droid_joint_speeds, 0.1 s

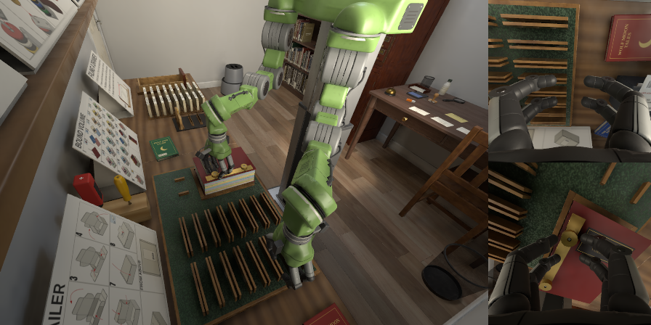R joints -40 12 72 19 46 -128 149, 472 135 114, 0 0 -100, 45 -89 0, 33, tips 18 -25 146, 18 25 146, -18 24 146, -18 -24 146. L joints 44 7 75 26 127 138 -7, 437 546 142, 0 1 -100, -1 100 1, 36, tips 18 27 131, 18 -26 131, -18 -26 130, -18 26 131. Torso joints 719. Base. Camera 655 717 695, -33 -67 -66, -91 40 5

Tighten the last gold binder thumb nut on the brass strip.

[0.02, 0.00, -0.05, 0.09, 0.02, -0.06, -0.60, 0.74, 0.000, 0.000, 0.000, 0.000, 0.000, 0.000, 0.000, 0.000, 0.000, 0.000, 0.000, 0.000, 0.00, 0.00, 0.00, 0.00, 0.00, 0.00, 0.00, 0.71, 0.000, 0.000, 0.000, 0.000, 0.000, 0.000, 0.000, 0.000, 0.000, 0.000, 0.000, 0.000, 0.000, 0.000, 0.000, 0.00]
